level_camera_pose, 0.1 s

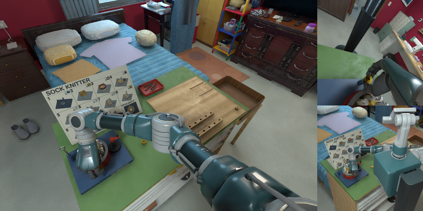R -244 645 248, -1 100 0, 14 0 -99, 21, tips 15 28 125, 24 64 126, 6 64 126, -10 40 65, -22 39 59. Base. Head -20 47. Camera 745, 0 73 68, 100 0 0
R439661312499600500514500401021t500500500i500500500m500500500r500500500l500500500 B500500500 E500500

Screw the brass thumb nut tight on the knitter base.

R439661312499600500514500401005t501510497i499496498m500494497r500500499l501500499
